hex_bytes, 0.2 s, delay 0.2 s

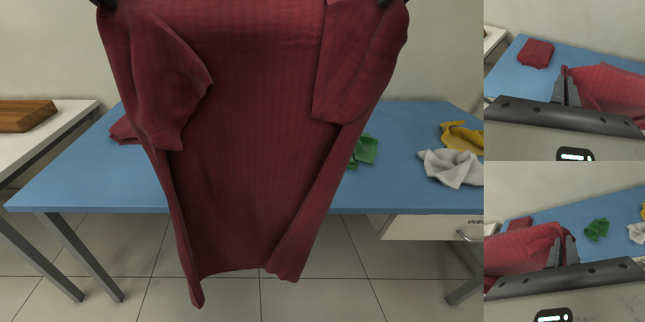R 176 1 314, 0 46 89, 100 1 0, 8. L -163 2 319, 2 46 89, 100 0 -3, 4. Base. Head 0 38. Camera 1279, 0 61 79, 100 0 0

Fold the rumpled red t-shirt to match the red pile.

71B802881800800800F4B7217F7873800800800FFF800800800800800
